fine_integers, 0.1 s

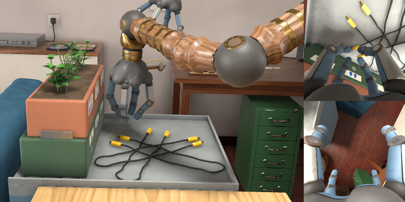R 713 -341 289, 32 -5 -95, -22 -98 -2, 195, tips 0 -110 179, 109 0 179, 0 109 179, -109 0 179. L 726 118 92, 5 -8 -100, -99 10 -6, 34, tips 0 27 179, 27 0 179, 0 -27 179, -26 0 179. Camera 495 1308 510, 13 -95 -30, -99 -14 3
71320,-34141,28860,30660,-3400,5127,19540,0,-10959,17893,10940,2,17898,1,10938,17899,-10939,2,17899,72649,11796,9245,20964,-23139,1515,3370,0,2671,17940,2664,16,17907,0,-2659,17889,-2646,17,17907

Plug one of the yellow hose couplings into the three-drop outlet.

71310,-34120,28879,30666,-3398,5136,19540,0,-10955,17894,10935,2,17900,1,10935,17900,-10935,2,17900,72947,11605,8164,20999,-23168,1612,3382,0,2656,17934,2693,9,17920,0,-2702,17924,-2676,10,17920
